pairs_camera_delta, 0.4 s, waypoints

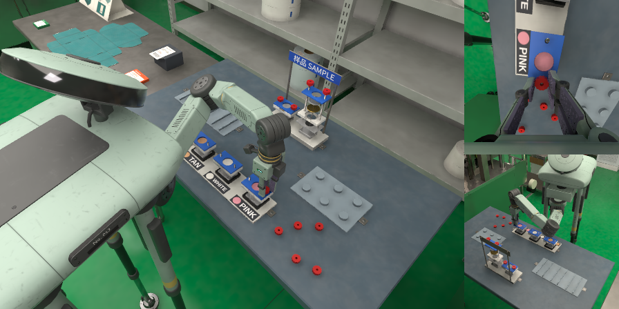R 103 103 997, 0 68 73, 66 -55 51, 23. Base. Camera 899, 0 -68 -73

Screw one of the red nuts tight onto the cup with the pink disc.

position x=+0 y=+1 z=+1 rotation rx=-0.1 ry=-11.4 rz=-12.1 grip=+10 | base forward=+0 left=+0 turn_left=+0.0
